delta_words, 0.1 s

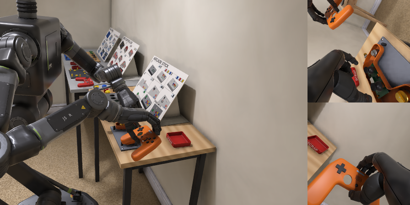R 6 446 749, 44 90 3, 82 -42 39, 52, tips 15 14 124, 21 81 125, 4 81 125, -13 82 122, -28 77 109. L -52 516 1007, 42 89 17, -37 0 93, 57, tips 15 2 124, 15 -96 126, 6 -44 74, -10 -40 66, -22 -39 60. Base. Camera 612, 3 39 92, 100 -7 0

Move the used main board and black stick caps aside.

R right 0 close 15t501534491i499480497m500490498r500495499l500500500 L down 5 away 1 open 1t500500500i500499499m500500501r500500501l500500500 B500500500
